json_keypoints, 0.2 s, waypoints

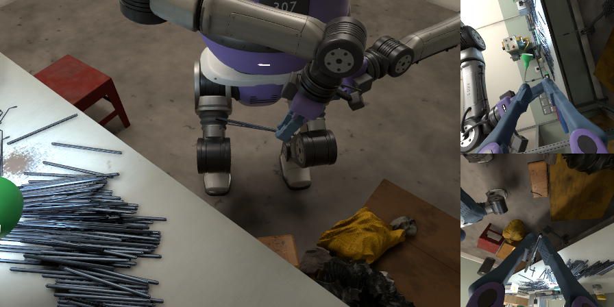R 493 -49 106, -11 -29 -95, 93 -36 0, 5. L 413 13 119, 40 -91 -9, -2 9 -100, 22. Camera 1015 -197 669, -64 5 -76, 9 100 0
{"right": {"points": [506.6, -13.5, 219.7, 481.5, -44.2, 105.7, 505.0, -53.1, 105.8]}, "left": {"points": [364.7, 122.4, 129.6, 412.4, 14.8, 98.4, 413.3, 11.2, 139.7]}}

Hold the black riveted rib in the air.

{"right": {"points": [510.5, -3.1, 225.0, 483.3, -29.8, 110.8, 500.7, -39.7, 110.8]}, "left": {"points": [361.6, 122.0, 117.5, 411.4, 13.5, 93.5, 411.8, 12.5, 135.1]}}
